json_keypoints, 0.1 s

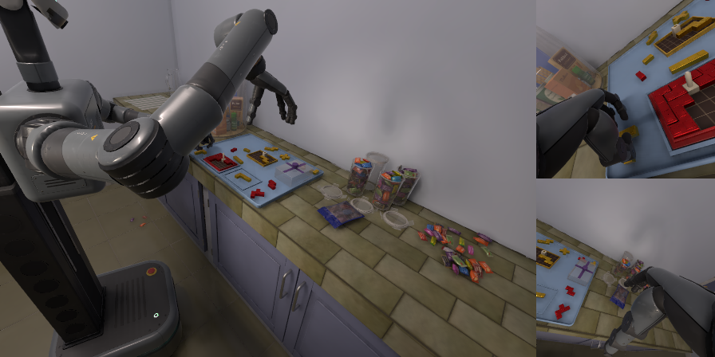R 566 -205 1119, 1 0 -100, 100 0 1, 96, tips 17 -11 123, 29 104 124, 6 105 125, -18 105 121. L 494 327 784, -1 1 -100, -88 -48 0, 11, tips 17 -27 108, 26 -66 109, 6 -44 75, -13 -40 66. Base. Camera 258 -792 1345, 41 74 -54, 90 -44 8
{"right": {"points": [565.3, -205.0, 1239.0, 508.3, -204.9, 1118.5, 624.3, -204.8, 1119.5], "thumb": [16.9, -11.0, 122.5], "index": [28.9, 104.1, 124.1], "middle": [5.6, 104.8, 124.6], "ring": [-17.8, 104.7, 121.1]}, "left": {"points": [495.2, 326.0, 904.1, 480.3, 319.4, 784.2, 507.7, 334.6, 784.1], "thumb": [17.2, -26.9, 107.5], "index": [25.7, -65.9, 109.0], "middle": [5.6, -43.5, 74.6], "ring": [-13.1, -40.4, 66.5]}, "base": [0.0, 0.0, 0.000]}

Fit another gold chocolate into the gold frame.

{"right": {"points": [565.3, -205.1, 1239.0, 508.4, -204.9, 1118.5, 624.4, -204.8, 1119.5], "thumb": [17.0, -11.3, 123.3], "index": [28.9, 104.0, 124.2], "middle": [5.6, 104.3, 125.1], "ring": [-18.0, 104.8, 121.1]}, "left": {"points": [495.4, 326.0, 901.0, 480.4, 319.4, 781.1, 507.8, 334.6, 780.9], "thumb": [17.3, -26.7, 107.6], "index": [25.5, -66.0, 109.0], "middle": [5.6, -43.7, 74.0], "ring": [-13.2, -40.4, 66.6]}}
